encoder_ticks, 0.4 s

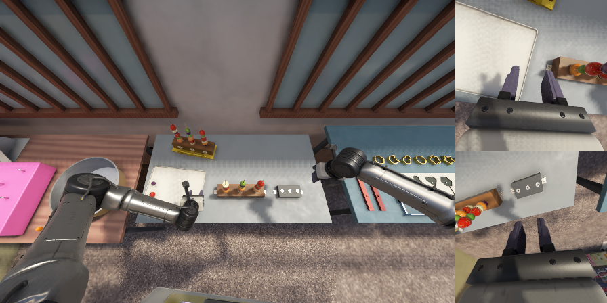R joints 69 66 -94 111 73 -72 48, 436 -354 318, 0 0 -100, 0 -100 0, 24. L joints 49 39 -117 118 -5 -81 -63, 339 175 170, 62 6 -78, 11 -99 0, 42. Torso joints 552. Base. Head 6 64. Camera 221 6 940, 43 4 -90, 10 -99 0
2834,2795,975,3309,2878,1234,2597,24,2611,2496,714,3386,1986,1127,1330,42,552,0,0,2048,2114,2779

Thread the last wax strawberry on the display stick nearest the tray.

2833,2795,975,3308,2878,1235,2597,24,2606,2618,684,3336,1922,1258,1387,42,553,0,0,2048,2115,2779
